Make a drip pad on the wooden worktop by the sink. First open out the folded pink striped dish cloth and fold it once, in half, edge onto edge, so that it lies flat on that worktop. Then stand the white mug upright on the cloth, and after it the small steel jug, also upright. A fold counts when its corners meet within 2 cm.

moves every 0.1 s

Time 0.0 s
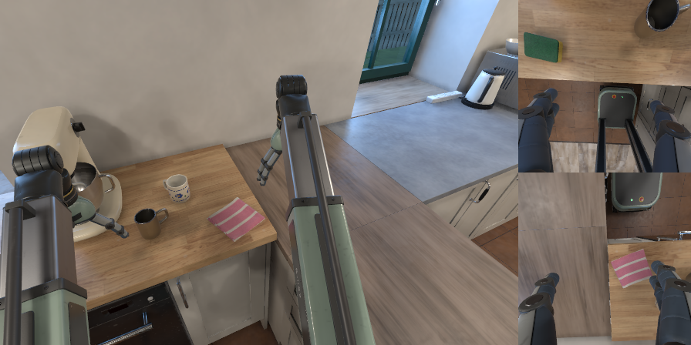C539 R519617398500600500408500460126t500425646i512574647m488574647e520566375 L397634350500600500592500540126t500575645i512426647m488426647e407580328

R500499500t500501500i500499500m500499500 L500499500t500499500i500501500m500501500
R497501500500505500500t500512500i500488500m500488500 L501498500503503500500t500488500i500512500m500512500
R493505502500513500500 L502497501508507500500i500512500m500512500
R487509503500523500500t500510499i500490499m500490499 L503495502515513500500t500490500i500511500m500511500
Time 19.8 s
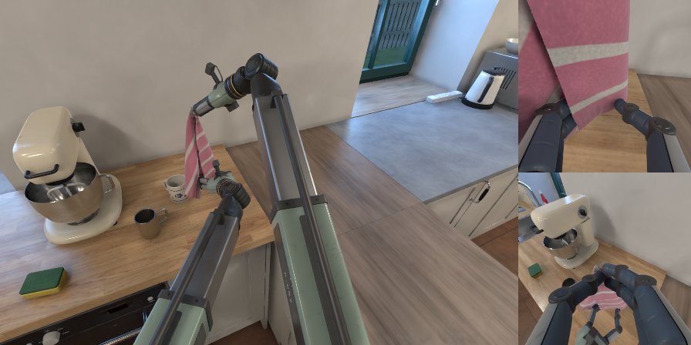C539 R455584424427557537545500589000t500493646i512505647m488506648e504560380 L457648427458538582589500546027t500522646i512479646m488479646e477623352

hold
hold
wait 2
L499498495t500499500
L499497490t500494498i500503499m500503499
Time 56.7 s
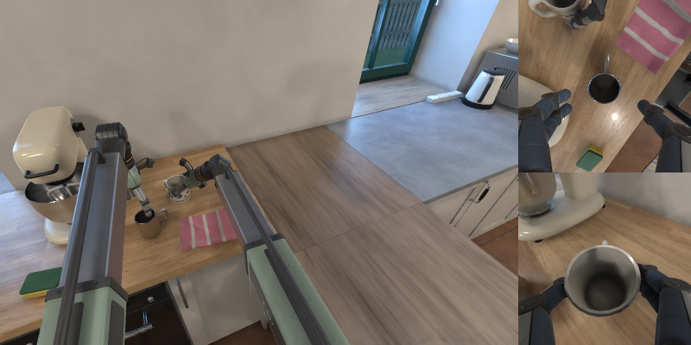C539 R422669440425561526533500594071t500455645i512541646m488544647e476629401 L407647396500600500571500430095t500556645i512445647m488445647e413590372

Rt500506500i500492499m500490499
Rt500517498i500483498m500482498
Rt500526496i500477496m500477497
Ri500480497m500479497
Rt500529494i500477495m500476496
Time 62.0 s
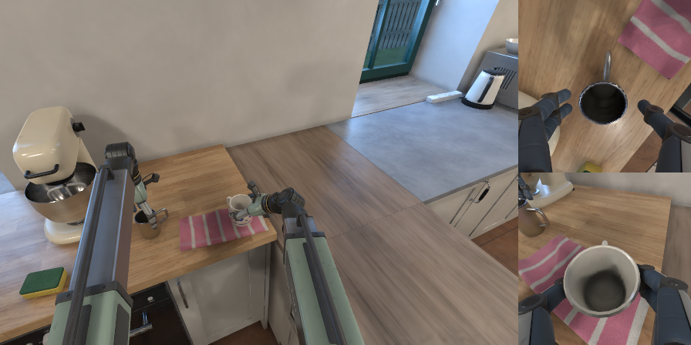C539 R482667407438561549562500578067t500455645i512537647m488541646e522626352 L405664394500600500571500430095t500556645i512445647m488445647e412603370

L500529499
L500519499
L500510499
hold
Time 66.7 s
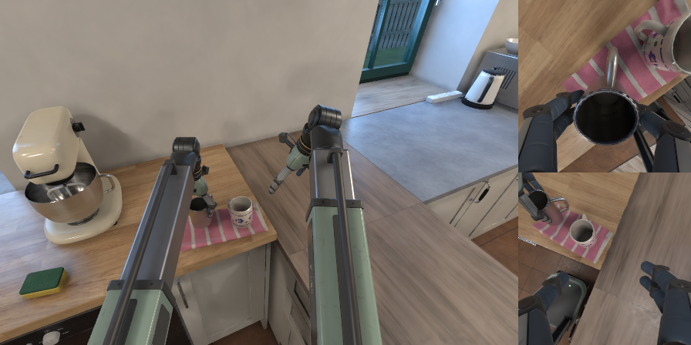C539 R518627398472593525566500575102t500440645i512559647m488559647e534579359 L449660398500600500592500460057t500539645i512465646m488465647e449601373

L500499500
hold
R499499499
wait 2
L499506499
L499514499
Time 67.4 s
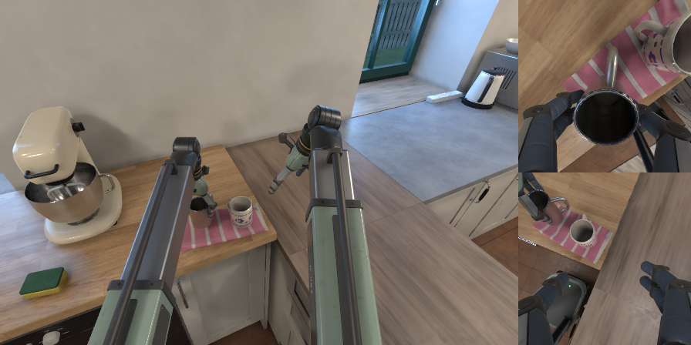C539 R518627398472593525566500575102t500440645i512559647m488559647e533579359 L449661398500600500592500460057t500539645i512465646m488465647e449602373

L499518499
L500517500
L500514500
L500512500
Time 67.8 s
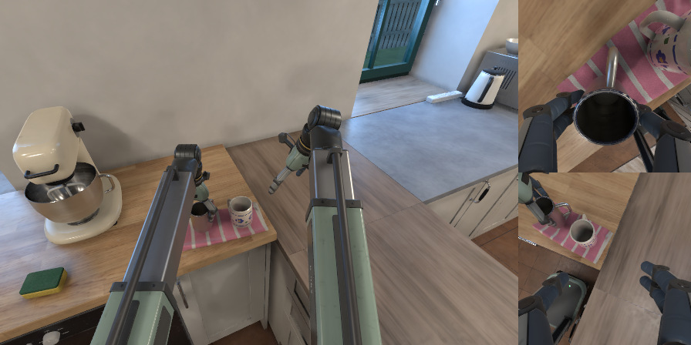C539 R518627398472593525566500575102t500440645i512559647m488559647e533579359 L449667398500600500592500460057t500539645i512465646m488465647e449607373

L500508499
L500504499t500482497i500514497m500514497
Lt500494499i500505499m500505499
Lt500501500i500499500m500499500
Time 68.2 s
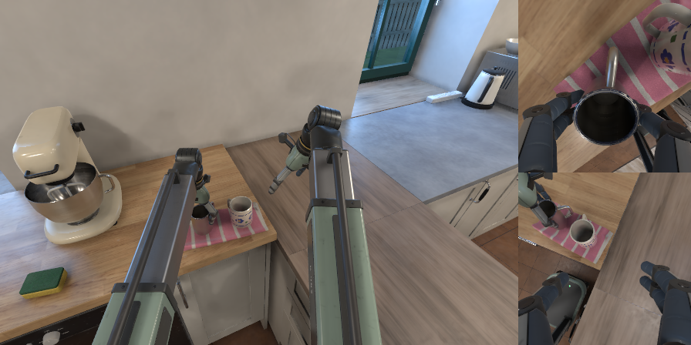C539 R518627398472593525566500575102t500440645i512559647m488559647e533579359 L449669398500600500592500460058t500540645i512465647m488465647e449609373

Lt500503500i500497500m500497500
Lt500504500i500495500m500495500
Lt500516500i500481500m500482500
L499499500t500514500i500483500
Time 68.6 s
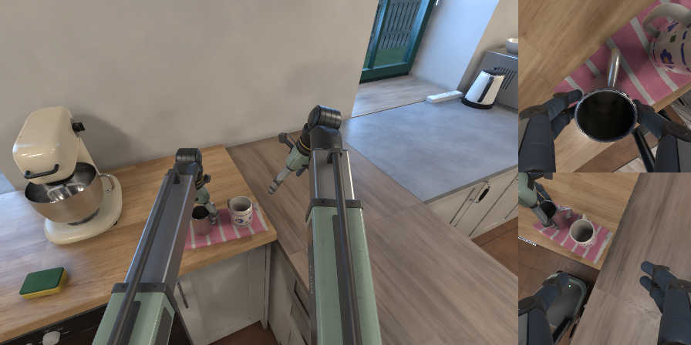C539 R518627398472593525566500575102t500440645i512559647m488559647e533579359 L449669398500600500592500460072t500547645i512457647m488458647e449609373

Lt500508500i500489500
Lm500496500
Lm500499500
hold
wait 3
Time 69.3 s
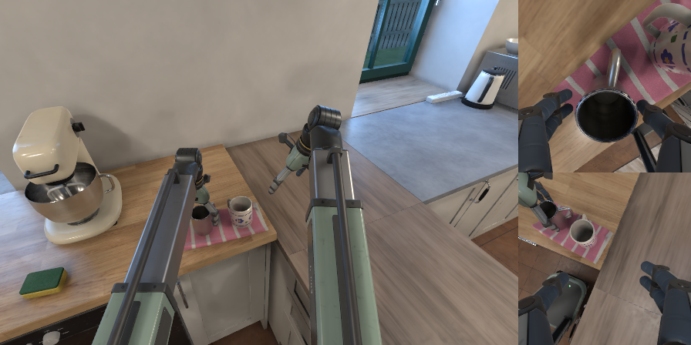C539 R518627398472593525566500575102t500440645i512559647m488559647e533579359 L449669398500600500592500460091t500555645i512447647m488446647e449609373

L500485499
L500471499
L500458500
L499454499
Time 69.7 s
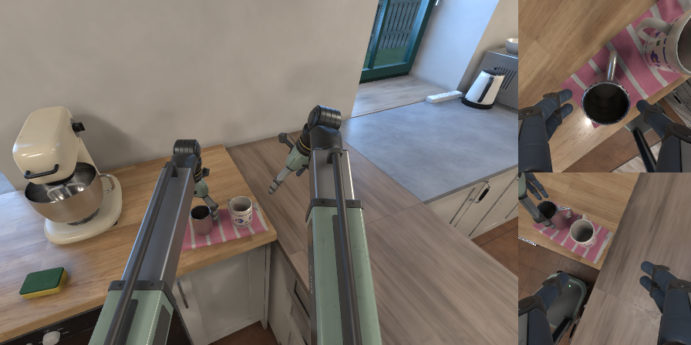C539 R518627398472593525566500575102t500440645i512559647m488559647e533579359 L449660398500600500592500460091t500555645i512447647m488446647e449603373

L497454497
L492458492500499500500
L482465480500496500500
L472470468500494500500
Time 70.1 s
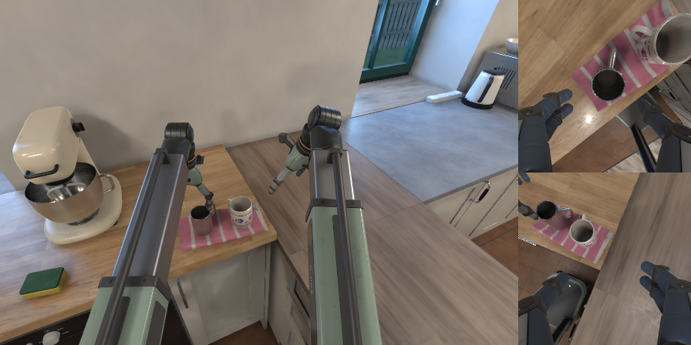C539 R518627398472593525566500575102t500440645i512559647m488559647e533579359 L446647394500600500592500462091t500555645i512447647m488446647e447591371

L464475458500493500500
L461477454499492500500
L460478453499492500500
L460478454499492500500
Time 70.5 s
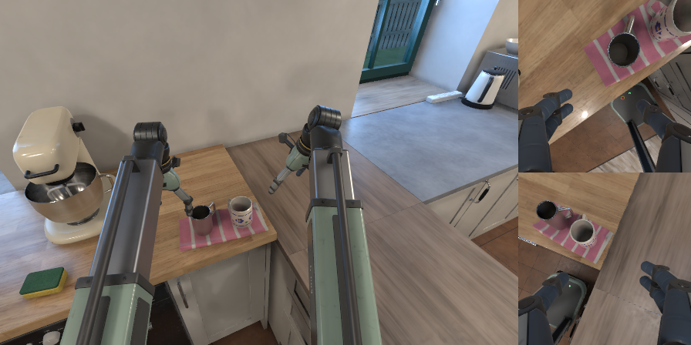C539 R518627398472593525566500575102t500440645i512559647m488559647e533579359 L433639380500600500596500470091t500555645i512446647m488446647e437585357

L460478455500493500500
L462479457500493500500
L468482463500494500500
L475486470499495500500
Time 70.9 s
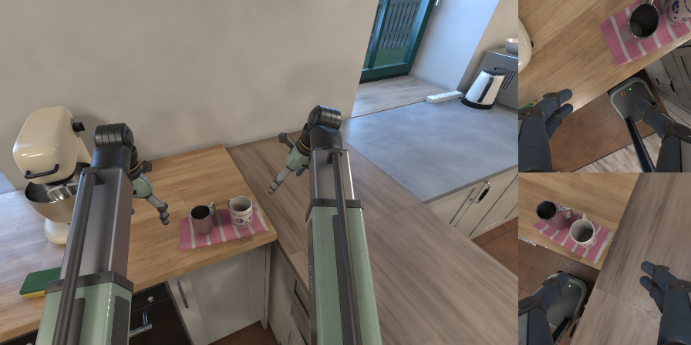C539 R518627398472593525566500575102t500440645i512559647m488559647e533579359 L421633366500600501598500478091t500555645i512446647m488446647e427580344

L484491481
hold
hold
hold
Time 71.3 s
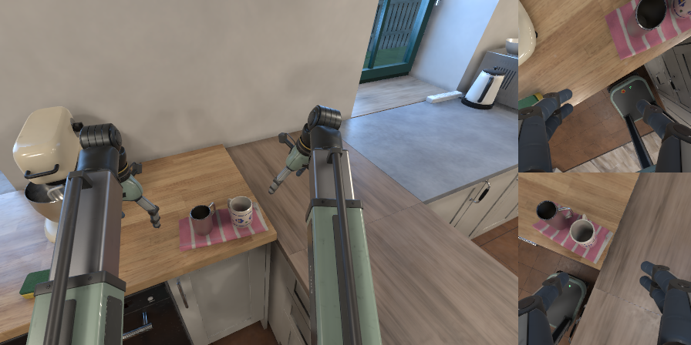C539 R518627398472593525566500575102t500440645i512559647m488559647e533579359 L418631363500600500598500480091t500555645i512446647m488446647e423578340

hold
hold
hold
hold
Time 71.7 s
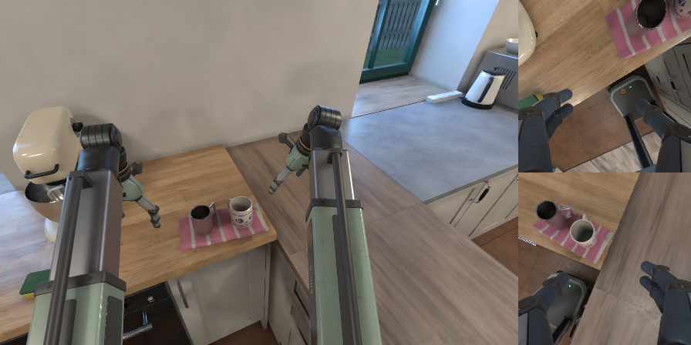C539 R518627398472593525566500575102t500440645i512559647m488559647e533579359 L418631363500600499598500480091t500555645i512446647m488446647e424578340

hold
hold
hold
hold
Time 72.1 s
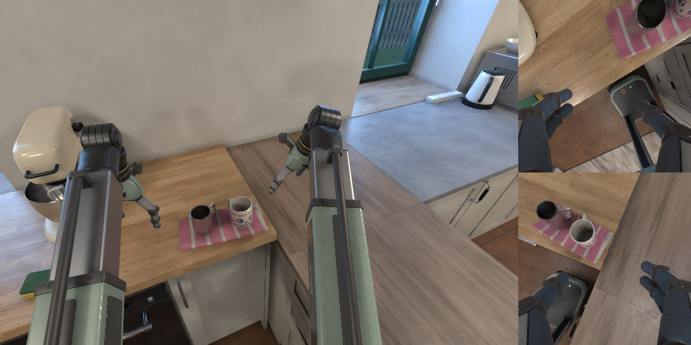C539 R518627398472593525566500575102t500440645i512559647m488559647e533579359 L418632363500600499598500479091t500555645i512446647m488446647e424578340

done
